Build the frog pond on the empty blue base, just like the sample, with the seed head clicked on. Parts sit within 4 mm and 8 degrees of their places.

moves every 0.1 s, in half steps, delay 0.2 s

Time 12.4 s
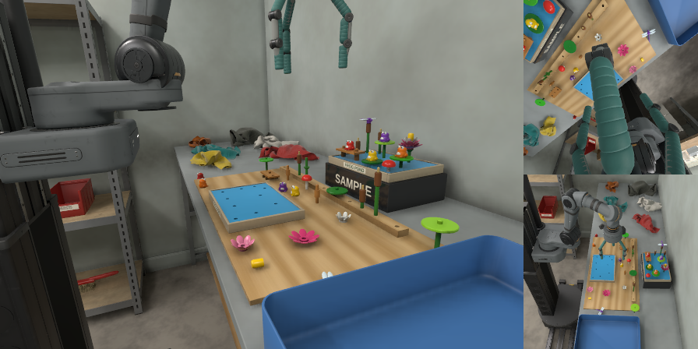C515 R521488397501600500532500405128e462413404

hold
B500495500
B500482500
B500466500
B500457500
B501458500
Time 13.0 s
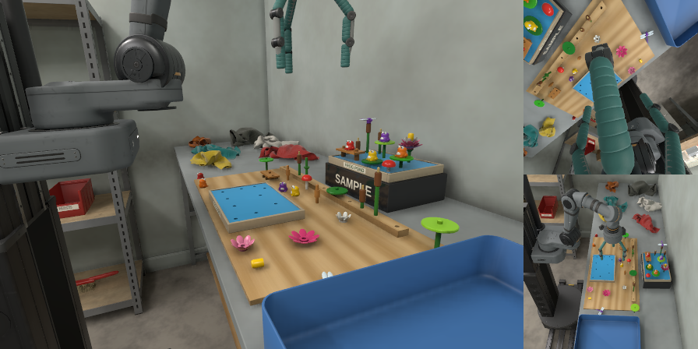C515 R522488394501600499532499405128e463413401

B501470500
B500487500
hold
hold
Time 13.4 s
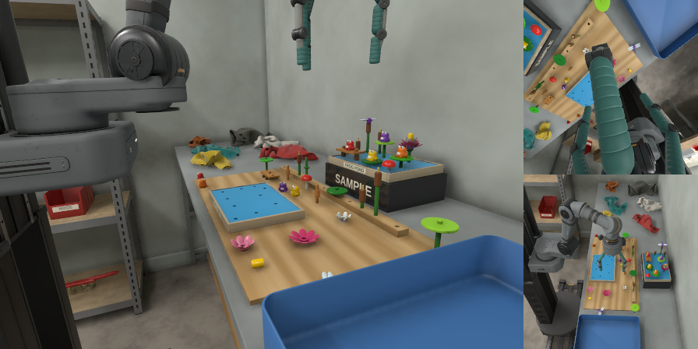C515 R528489377500600501532500405128e468413385

hold
hold
hold
hold
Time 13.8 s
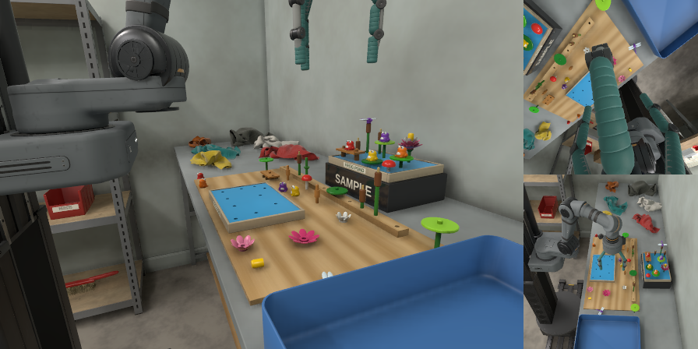C515 R527488378501600500532500405128e468413385

hold
hold
hold
R500492508
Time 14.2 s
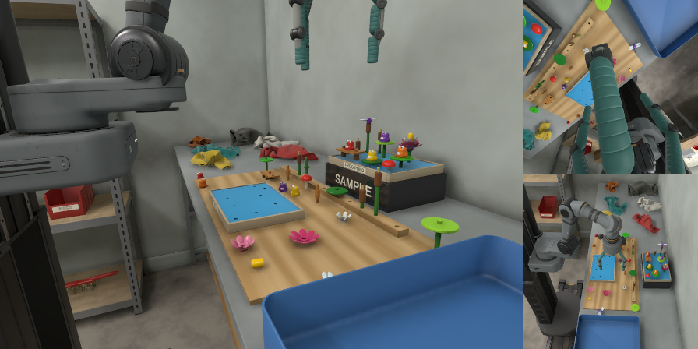C515 R527488378501600500532500405128e468413385

R501490520500500502460
R506508540500500502460
R508534560500500500460
R509552576500498500460
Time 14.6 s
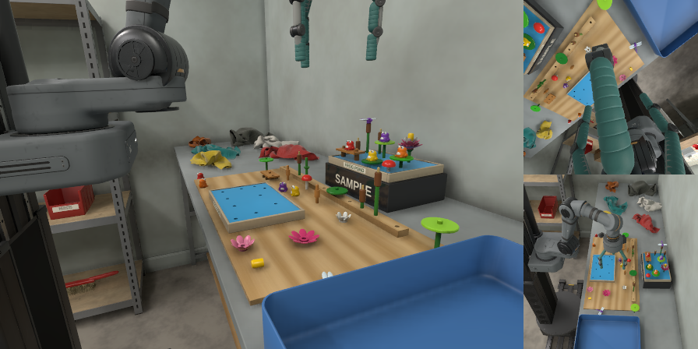C515 R528487381500600500532500405125e469413386

R509560582500498500460
R509568578500500498460
R509578570500500498460
R508584560500500498460
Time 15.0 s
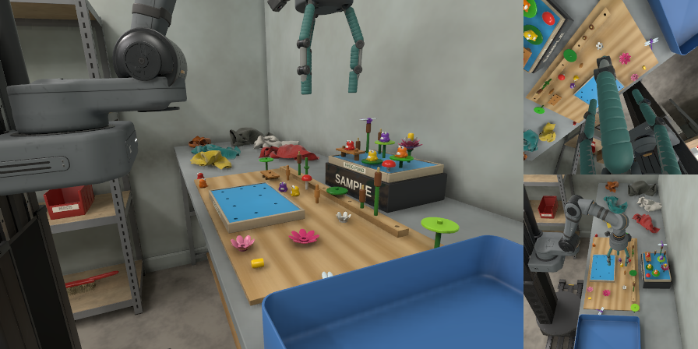C515 R530499397499600500532500405092e472414393

R508590554502500498460
R506594550502498498460
R506594548500498498468
R506592548
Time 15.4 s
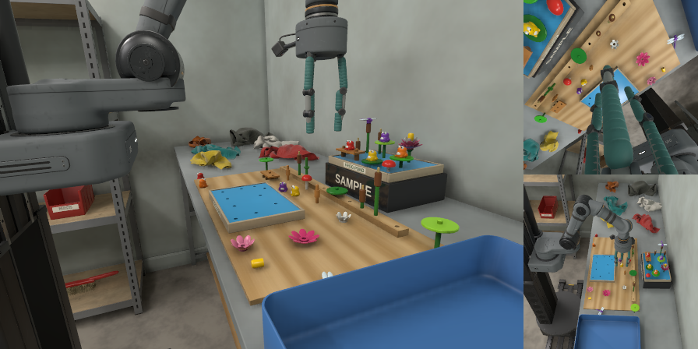C515 R531518410499600500532500405055e479417401

R506592548502500498500
R504582540
R505568528
R503550518
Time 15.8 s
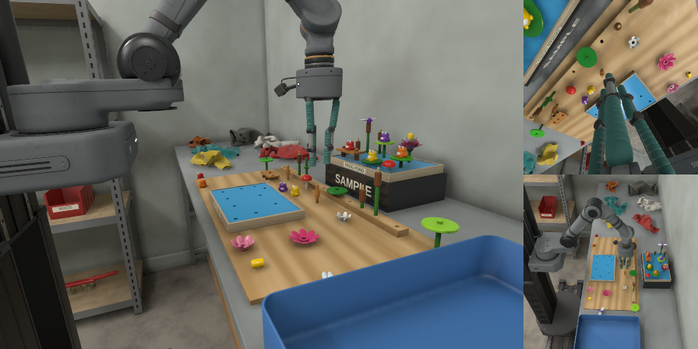C515 R532538421499600499533500406028e489424410

R502534506
R502518500502500500500
R500506500
hold
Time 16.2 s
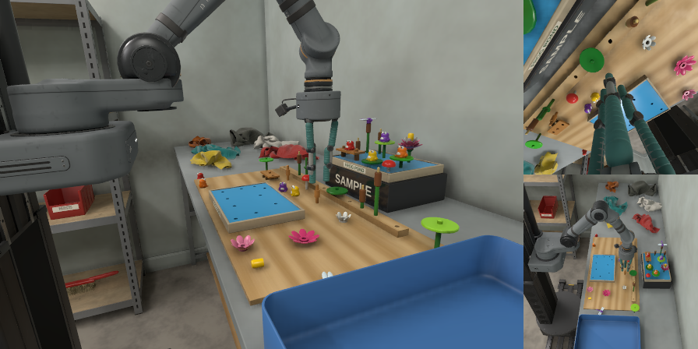C515 R533548424499600500533500406028e495430414

hold
R500510500
R502522502
R502530502
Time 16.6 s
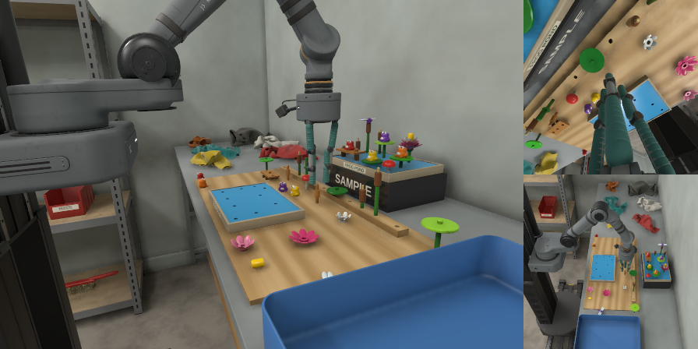C515 R533548424499600500533501406028e496430414

R500530500
R500528500
R500522500
R500512500
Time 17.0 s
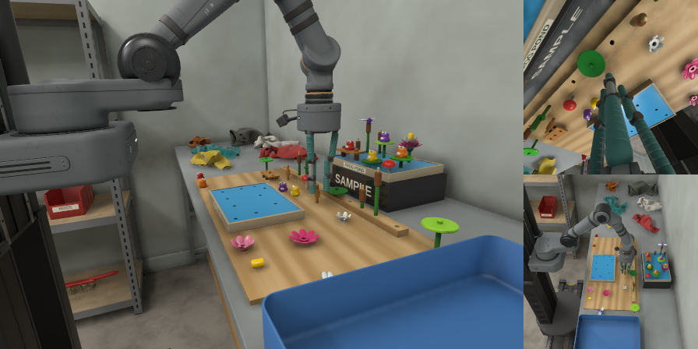C515 R533555424499600500533501406028e499434415

R500504500
hold
R498500500500500500482
hold
hold
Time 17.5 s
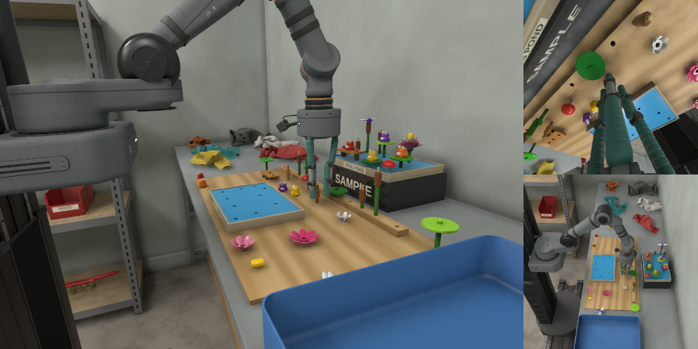C515 R533557424499600500533501406028e501435415

hold
R500500500500500500494
hold
hold
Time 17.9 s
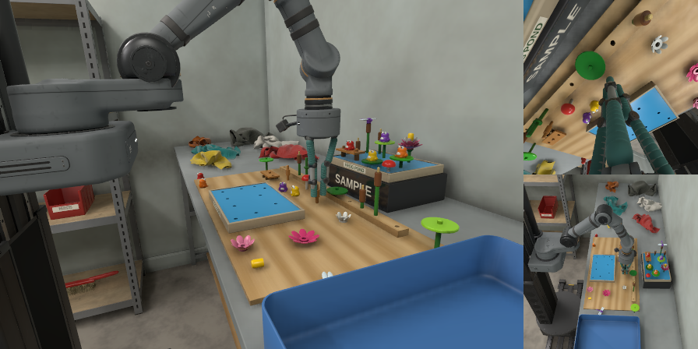C515 R533557424499600500533501406013e500435415

R500500500500500500504
hold
hold
hold
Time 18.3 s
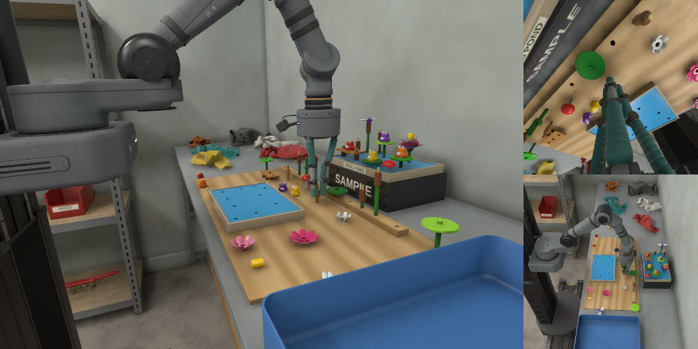C515 R533557424499600500533501406013e500435415

hold
R498486502
R490472504498500498500
R466464509
R439464516
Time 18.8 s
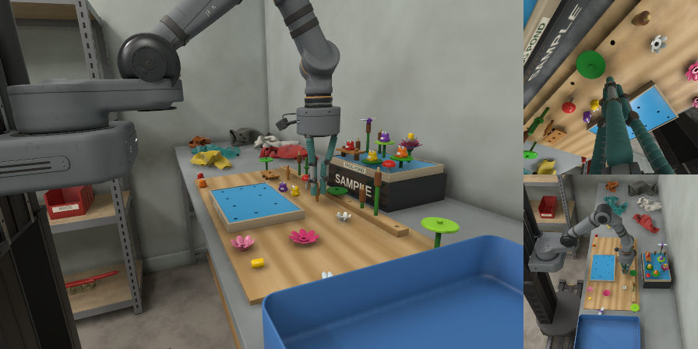C515 R533555425500600500533501406013e500435415

R419464523
R407464526
R401472526
R397484526
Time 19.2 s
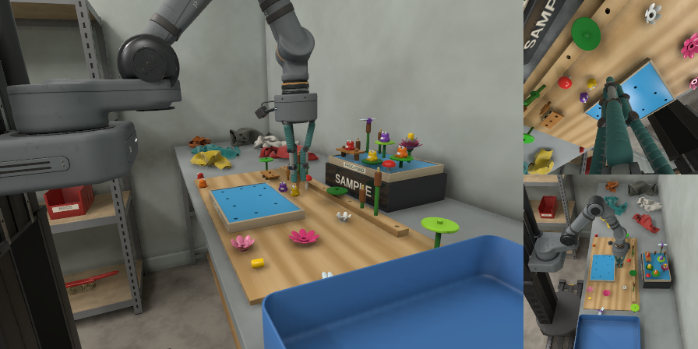C515 R519547429501600500533500406013e488426417

R397496528
R401502528
R417504523
R433506517e455498528
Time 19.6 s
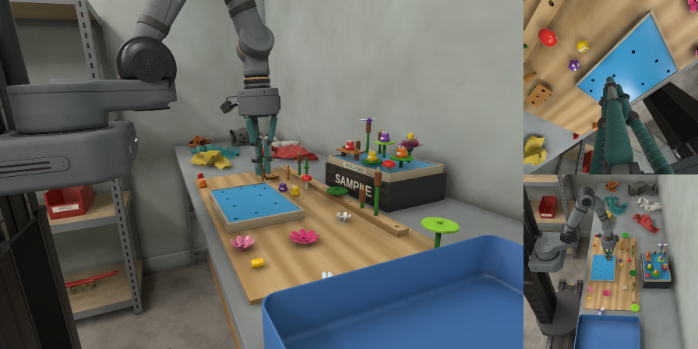C515 R496544435501600500533499406013e473419422

R443508516e449504532
R441510518e445506532
R433512517e443508532
R441516514e457512528
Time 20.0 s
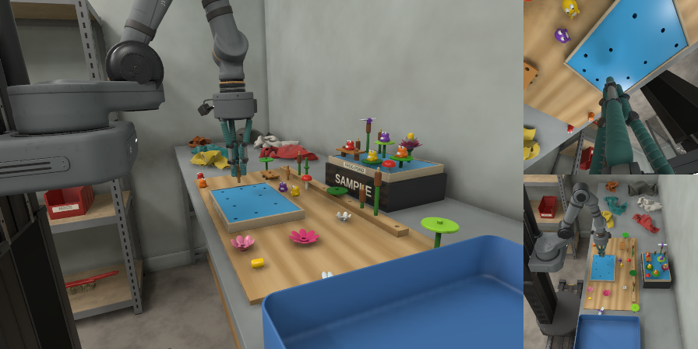C515 R482546439500600500533500405013e462418428

R466522509e483516521
R488522504500500502500e506516512
R500512500e504508502
hold
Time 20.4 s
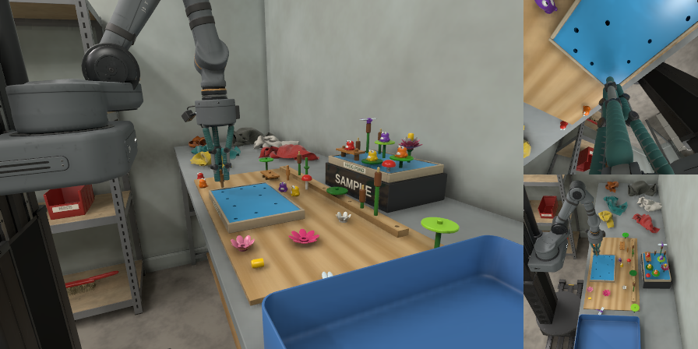C515 R472550441500600500533500406013e453420434

R498500500
hold
hold
R500502502500500502500
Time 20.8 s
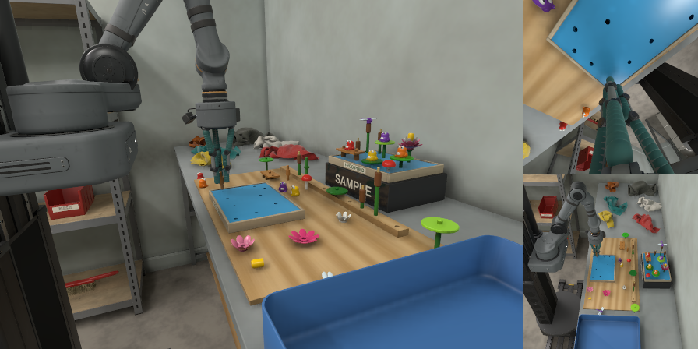C515 R472551441500600500533500406013e454421434

R500506502
R500508502
R502508502e496506502
R500508500e496510502
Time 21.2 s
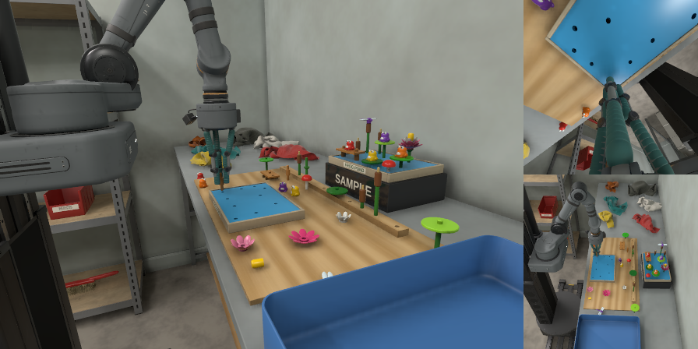C515 R472552442499600500533500406013e455422434

R498508500e502510504
R500510500e498506502
R500510500e500510502
R500508500e502508502
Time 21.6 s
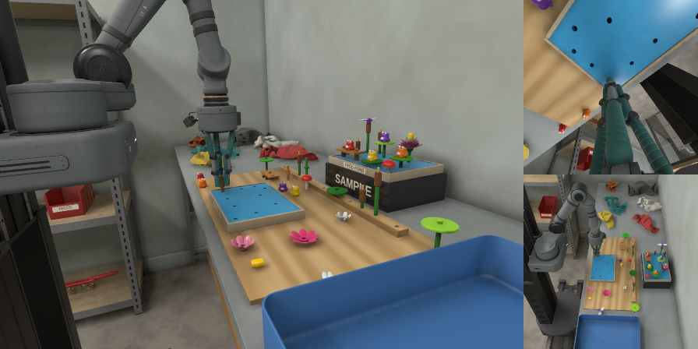C515 R472554442499600500533500406013e455424435

R500508500e500508502
R500510500e502510502
R500508500e496506500
hold
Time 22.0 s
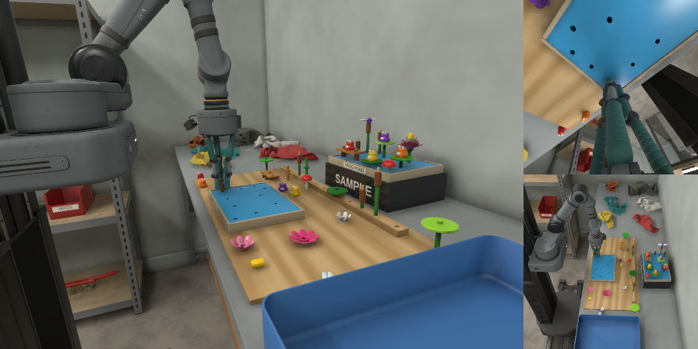C515 R472556442499600500533500406013e455426435

hold
hold
hold
R500500500500500500510
R500500500500500500508
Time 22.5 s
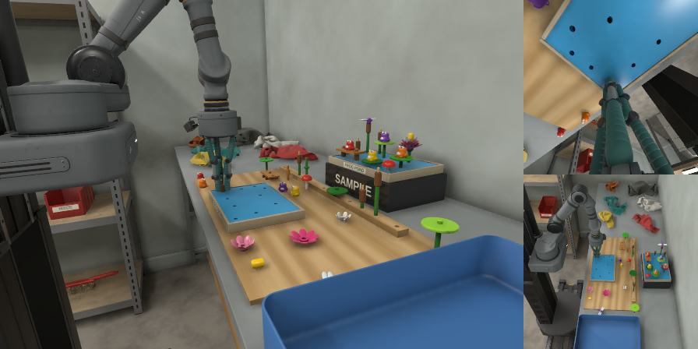C515 R472556442499600500533500406013e455427435

hold
hold
hold
hold
